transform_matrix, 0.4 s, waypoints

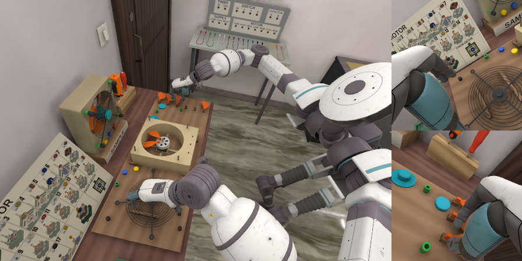R 709 -505 885, 6 -2 -100, 92 -40 6, 8, tips 21 38 153, 23 78 155, 9 54 93. L 863 164 1017, 0 0 -100, -94 34 0, 119, tips 22 14 152, 30 -130 154, 6 -130 154. Base. Camera 860 443 1697, -20 -64 -74, -98 17 11
right matrix: 0.398 0.916 0.056 0.709 0.917 -0.398 -0.018 -0.505 0.006 0.058 -0.998 0.885; gripper: 0.008; thumb: 0.021 0.038 0.153; index: 0.023 0.078 0.155; middle: 0.009 0.054 0.093
left matrix: -0.344 -0.939 0.004 0.863 -0.939 0.344 0.002 0.164 -0.004 -0.003 -1.000 1.017; gripper: 0.119; thumb: 0.022 0.014 0.152; index: 0.030 -0.130 0.154; middle: 0.006 -0.130 0.154
base: 0.000 0.000 0.000

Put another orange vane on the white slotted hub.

right matrix: 0.424 0.905 0.047 0.708 0.906 -0.423 -0.024 -0.506 -0.001 0.053 -0.999 0.867
